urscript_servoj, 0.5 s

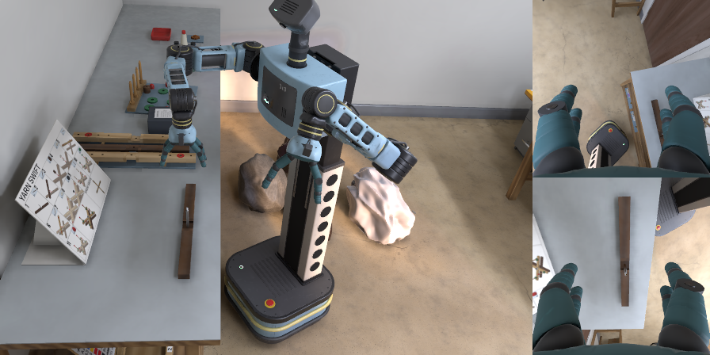R joints 94 15 -88 86 -86 93 101, 470 -2 242, 0 0 -100, -86 50 0, 112, tips 19 -66 131, 19 66 131, -19 66 131, -19 -66 131. L joints 130 91 -89 114 -97 110 -23, 402 471 436, 42 24 -88, 73 -67 16, 112, tips 19 66 131, 19 -66 131, -19 -66 131, -19 66 131. Torso joints 755. Base. Camera 1017 1186 1196, -47 -63 -61, -83 55 7
servoj([1.6445, 0.2649, -1.5375, 1.4983, -1.5052, 1.6286, 1.7642]) # right
rq_move(0) # right
set_thumb([0.019, -0.066, 0.131]) # right
set_index([0.019, 0.066, 0.131]) # right
set_middle([-0.019, 0.066, 0.131]) # right
set_ring([-0.019, -0.066, 0.131]) # right
servoj([2.2654, 1.5856, -1.5472, 1.9933, -1.6964, 1.9134, -0.4035]) # left
rq_move(0) # left
set_thumb([0.019, 0.066, 0.131]) # left
set_index([0.019, -0.066, 0.131]) # left
set_middle([-0.019, -0.066, 0.131]) # left
set_ring([-0.019, 0.066, 0.131]) # left
set_torso([0.755])
set_base([0.000, 0.000, 0.0000])

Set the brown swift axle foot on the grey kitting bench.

servoj([1.6139, 0.2624, -1.5603, 1.4997, -1.5325, 1.5954, 1.7658]) # right
rq_move(37) # right
set_thumb([0.019, -0.054, 0.131]) # right
set_index([0.019, 0.054, 0.131]) # right
set_middle([-0.019, 0.054, 0.131]) # right
set_ring([-0.019, -0.054, 0.131]) # right
